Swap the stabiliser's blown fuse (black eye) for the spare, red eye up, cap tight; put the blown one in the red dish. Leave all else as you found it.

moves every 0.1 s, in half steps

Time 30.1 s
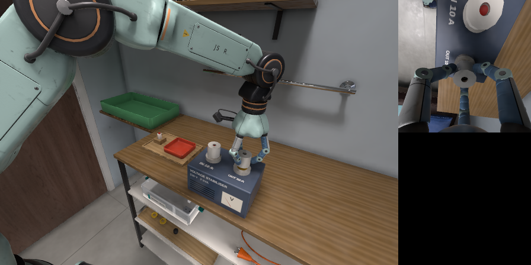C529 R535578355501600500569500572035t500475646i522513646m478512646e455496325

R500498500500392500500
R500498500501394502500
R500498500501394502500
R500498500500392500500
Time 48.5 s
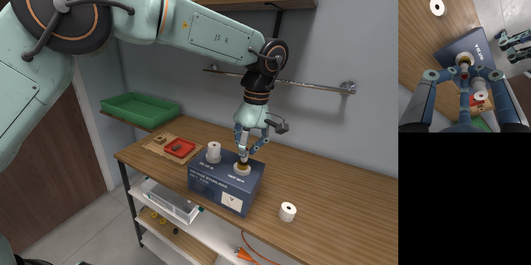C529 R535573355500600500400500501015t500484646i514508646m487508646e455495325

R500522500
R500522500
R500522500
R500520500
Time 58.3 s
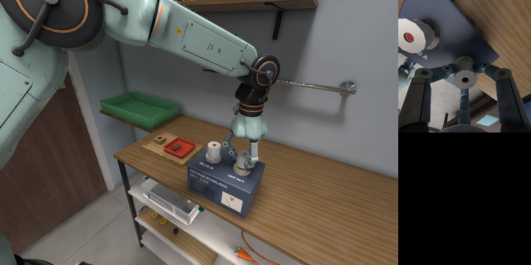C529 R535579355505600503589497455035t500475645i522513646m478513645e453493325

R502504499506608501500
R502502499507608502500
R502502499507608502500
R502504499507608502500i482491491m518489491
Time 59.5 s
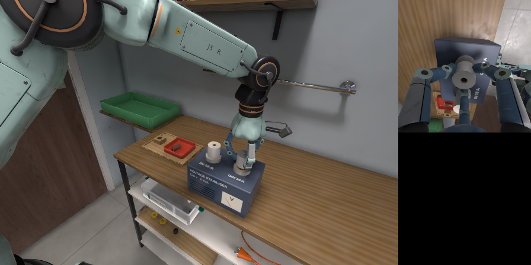C529 R535579355506600504414507450036t500474646i522513646m477513645e453493324

R501500502495500506500t500496500i503501500m498501500
R501498502494492512500t500495500i504502500m496502500
R501498502496466508500t500496500
R500498500497438502500i503502500m498501500
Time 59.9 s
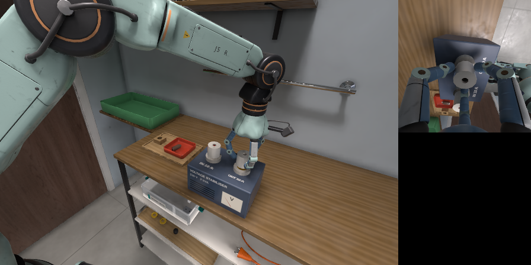C529 R535579355500600501419501441044t500469646i525515646m473515646e456496325

R499498498500416500500t500498500i503502500m499501500
R500500500501400502500t500498501m499501501
R500500500500394500500i502501501
R500500500502392499500m499501501
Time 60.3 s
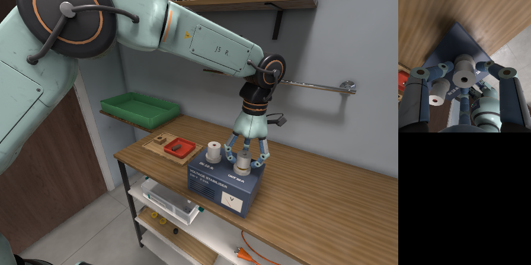C529 R535579355500600500477500403050t500467647i528517646m472516646e456496325

R500500500502392499500t500499500m499501500
R500500500500394500500
R500500500500392500500
R500500500501394502500
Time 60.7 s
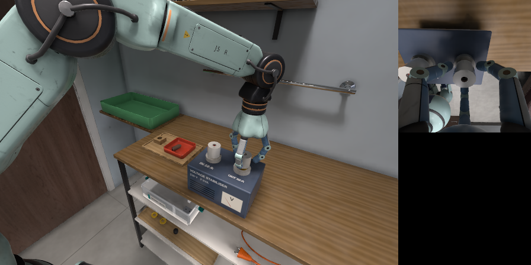C529 R535579355500600500555500417052t500466647i529517647m471517647e456496325

R500500500503392500500
R501500502502394499500
R500500500500394500500
R500500500500394500500
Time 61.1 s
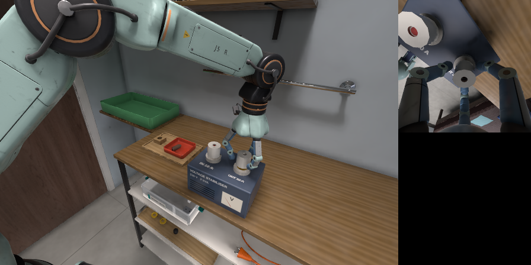C529 R535579355500600500599500484052t500466647i529517647m471517646e456496325

R500500500500394500500
R500500500500392500500
R500500500501396502500
R500500500501392502500
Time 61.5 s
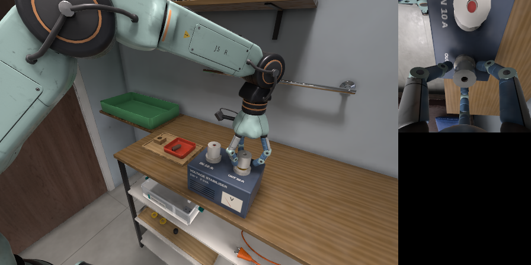C529 R535579355500600500580500560052t500466647i529517647m471517646e456496325

R500500500502394499500
R500500500502394499500
R500500500500392500500
R500500500500396500500t500506500i495497500m505497500
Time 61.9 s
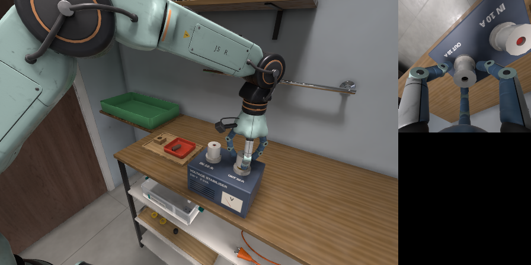C529 R535579355500600500511500599052t500466647i529517647m471517646e456496325

R500500500500412500500t500512500i489494500m510494500
R500500500500432500500t500512500i490494500m510494500
R500500500500460500500t500503499i494497498m505497498
Rt500508495i488492493m512494494
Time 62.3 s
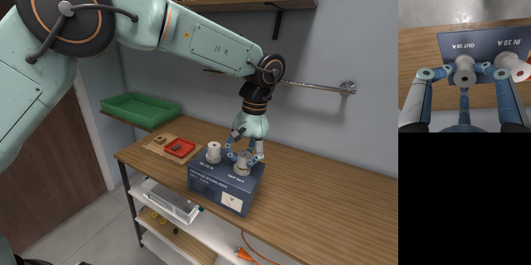C529 R535578355500600500460500592038t500474648i523514648m476513647e456496325

Rt500513494i483488490m518491491
Rt500510496i487491493m514494494
hold
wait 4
R502498499500532500500
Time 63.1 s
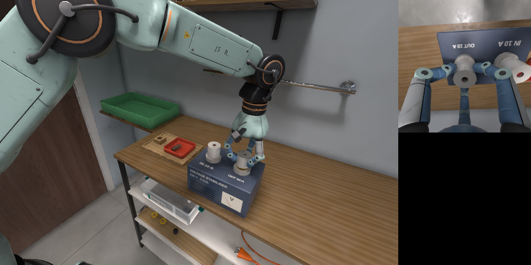C529 R535579355500600500460500592037t500474646i523513646m477513646e456496325

R502498499500566500500
R500498500500588500500
R500498500500600500500t500511496i484491493m514491494
R500498500500606500500t500513495i481490491m516490492
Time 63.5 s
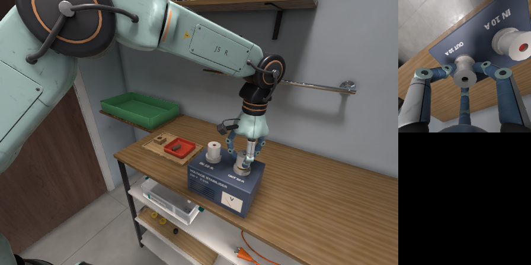C529 R535579355500600500520500598037t500474646i524513646m478513646e456496325

R500498500498608501500t500515494i479489490m518489491
R500498500498606501500
R500498500500606500500i480489490
R500498500500604500500
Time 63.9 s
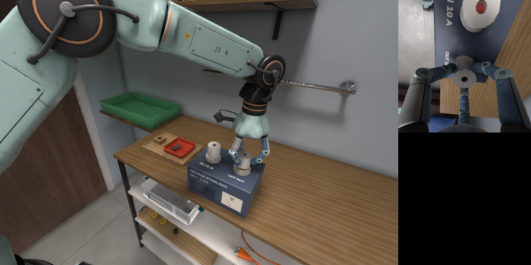C529 R535579355500600500585500552036t500474646i523513646m477513646e456496325

R500498500500606500500
R500498500497606500500
R500498500498608501500
R502498499500606500500
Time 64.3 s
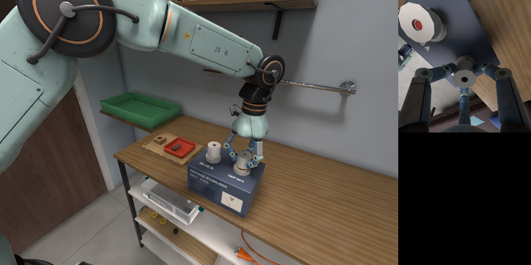C529 R535579355500600500597500475036t500474646i523513646m477512646e456496325

R502498499499606498500
R500498500499608498500
R500498500500606500500
R502498499498608501500
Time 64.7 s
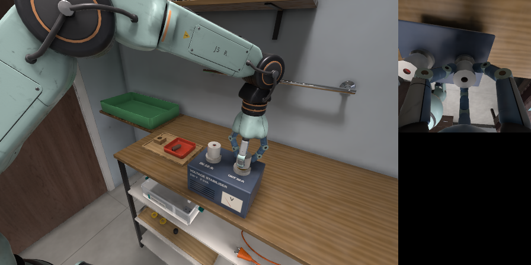C529 R535579355500600500548500412036t500474646i522513646m477512646e456496325

R502498499498606501500
R500498500500606500500
R500498500499606498500
R502498499497608500500
